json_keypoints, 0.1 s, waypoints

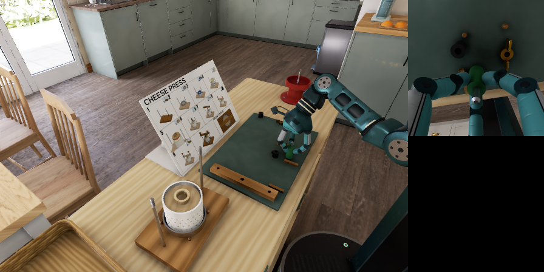R 290 -225 63, 0 0 -100, -95 -30 0, 19, tips 0 -18 152, 16 9 151, -16 9 151. Base. Camera 542 436 626, 7 -79 -61, -100 -7 -3
{"arm": {"points": [290.3, -225.7, 182.7, 309.1, -219.3, 62.7, 271.6, -231.2, 62.7], "thumb": [0.0, -17.5, 151.9], "index": [15.9, 9.2, 151.4], "middle": [-15.6, 9.0, 151.5]}, "base": [0.0, 0.0, 0.000]}

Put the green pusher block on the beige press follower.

{"arm": {"points": [289.8, -224.7, 212.7, 302.3, -221.1, 92.8, 277.9, -229.0, 92.7], "thumb": [0.0, -4.8, 146.0], "index": [0.5, 0.1, 142.7], "middle": [-0.5, 0.1, 142.8]}, "base": [-0.2, 0.0, 0.000]}
